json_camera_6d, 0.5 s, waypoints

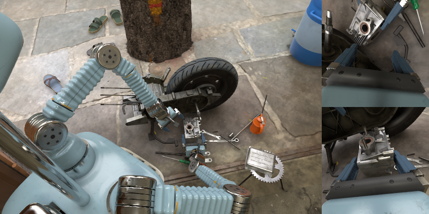R 174 165 1283, -1 -56 83, 100 -7 -3, 94. L 72 86 1254, 43 36 83, -74 67 9, 94. Camera 1238, -6 -59 -81
{"right": {"position": [0.174, 0.165, 1.283], "rotation": [-0.074, -0.829, -0.554, 0.997, -0.066, -0.034], "gripper": 0.094}, "left": {"position": [0.072, 0.086, 1.254], "rotation": [0.518, 0.651, -0.555, -0.740, 0.667, 0.091], "gripper": 0.094}}

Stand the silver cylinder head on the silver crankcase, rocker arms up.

{"right": {"position": [0.174, 0.164, 1.284], "rotation": [-0.074, -0.829, -0.554, 0.997, -0.066, -0.035], "gripper": 0.054}, "left": {"position": [0.072, 0.086, 1.254], "rotation": [0.518, 0.651, -0.555, -0.740, 0.667, 0.092], "gripper": 0.094}}
